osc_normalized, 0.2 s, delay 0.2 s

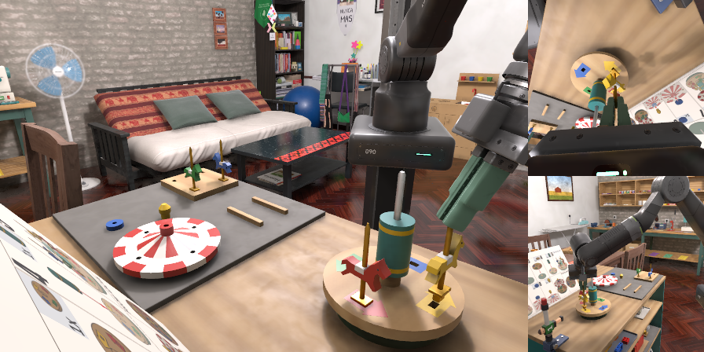R 727 16 158, 11 -40 -91, 96 27 0, 5. Base. Camera 1096 -72 325, -89 -29 -34, -30 95 -3

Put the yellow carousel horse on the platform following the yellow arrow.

[-0.010, -0.004, -0.025, -0.018, -0.007, 0.000, 1.00, 0.000, 0.000, 0.000]
